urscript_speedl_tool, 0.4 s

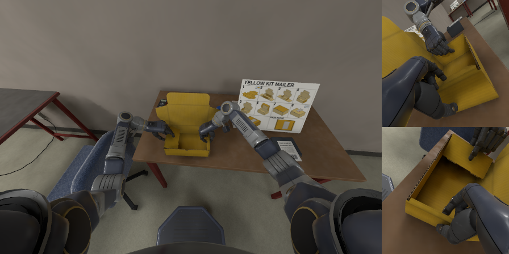R 88 622 389, 9 98 -19, -99 10 6, 3, tips 14 27 123, 18 45 118, 6 45 62, -10 44 55, -22 42 50. L -128 603 404, 42 91 0, -90 42 -7, 32, tips 15 -14 125, 15 -79 125, 7 -43 75, -10 -40 66, -21 -39 59. Base. Head 0 52. Camera 665, 0 78 62, 100 0 0

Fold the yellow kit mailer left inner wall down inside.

speedl(in_tool([-0.002, -0.002, 0.002, 0.00, 0.00, 0.00]), a=5) # right
rq_move(255) # right
set_thumb([0.000, 0.000, 0.000]) # right
set_index([0.000, 0.000, 0.000]) # right
set_middle([0.000, 0.000, 0.000]) # right
set_ring([0.000, 0.000, 0.000]) # right
set_little([0.000, 0.000, 0.000]) # right
speedl(in_tool([-0.002, -0.030, -0.068, 0.26, 0.03, 0.00]), a=5) # left
rq_move(178) # left
set_thumb([0.000, 0.000, 0.000]) # left
set_index([0.000, -0.001, -0.002]) # left
set_middle([0.000, 0.006, -0.014]) # left
set_ring([0.000, 0.000, 0.000]) # left
set_little([0.000, 0.000, 0.000]) # left
set_base([0.000, 0.000, -0.002])
set_head([0.00, 0.00])
